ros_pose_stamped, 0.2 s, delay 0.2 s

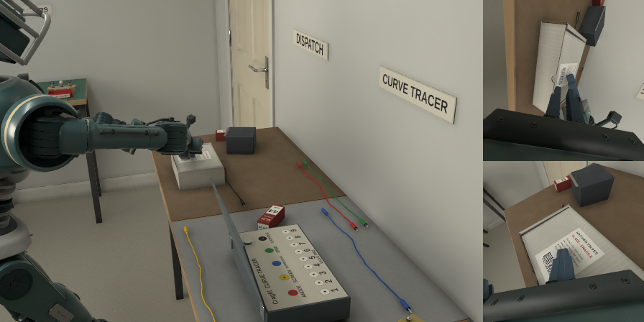R 652 12 84, 62 47 -63, 60 -80 -1, 0. L 558 72 122, 74 -44 -50, 43 -26 86, 12. Base. Camera -432 -1404 785, 63 68 -38, 72 -69 -3
right_pose: {position: {x: 0.6524, y: 0.0117, z: 0.0842}, orientation: {x: -0.857, y: -0.284, z: -0.406, w: 0.139}}
right_gripper: {position: 0.0000}
left_pose: {position: {x: 0.5583, y: 0.0724, z: 0.1219}, orientation: {x: 0.755, y: 0.427, z: 0.246, w: 0.433}}
left_gripper: {position: 0.0120}
base: {forward: 0.0000, left: 0.0000, turn_left: 0.000}

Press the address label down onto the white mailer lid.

right_pose: {position: {x: 0.6210, y: 0.0295, z: 0.0815}, orientation: {x: -0.858, y: -0.285, z: -0.404, w: 0.140}}
left_pose: {position: {x: 0.5383, y: 0.0841, z: 0.1339}, orientation: {x: 0.755, y: 0.427, z: 0.243, w: 0.433}}
base: {forward: 0.0001, left: 0.0002, turn_left: 0.000}
